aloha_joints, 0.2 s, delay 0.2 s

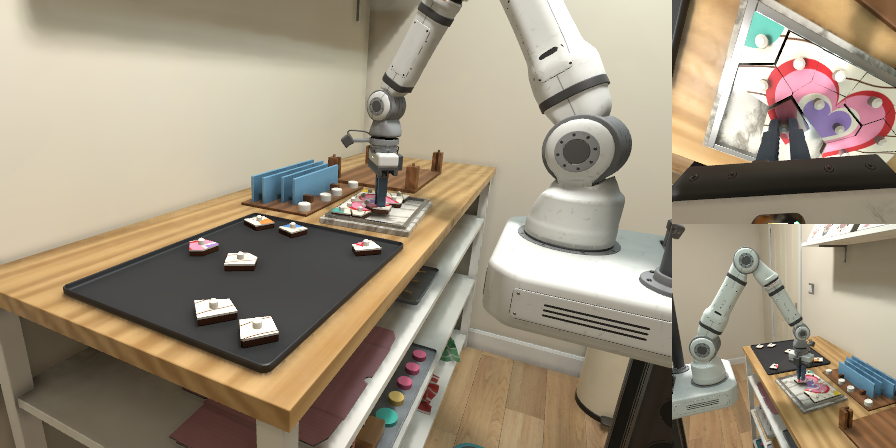R joints 16 25 125 -1 30 -49, 465 -116 929, 0 -1 -100, 56 -83 1, 11. Torso joints 538. Base. Camera 107 847 1200, 42 -85 -31, -89 -45 4
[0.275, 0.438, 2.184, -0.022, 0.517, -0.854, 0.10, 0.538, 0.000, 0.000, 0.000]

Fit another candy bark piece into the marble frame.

[0.272, 0.460, 2.183, -0.022, 0.495, -0.851, 0.00, 0.538, 0.000, 0.000, 0.000]
